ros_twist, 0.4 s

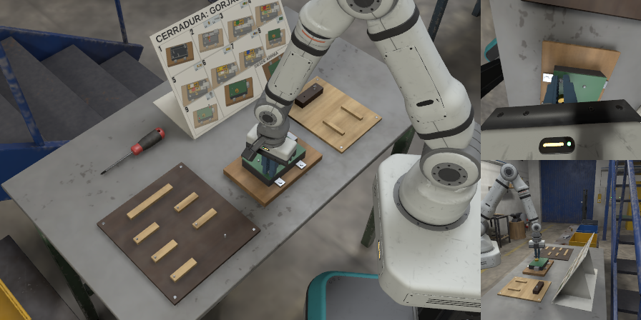R 420 -104 55, 0 0 -100, 89 -46 0, 8. Base. Camera 415 720 1124, 6 -62 -78, -100 -9 0

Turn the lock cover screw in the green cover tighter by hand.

twist: {linear: {x: -0.002, y: 0.000, z: 0.000}, angular: {x: 0.00, y: 0.02, z: -2.07}}
gripper: {position: 0.000}
cmd_vel: {linear: {x: 0.000, y: 0.000}, angular: {z: 0.000}}
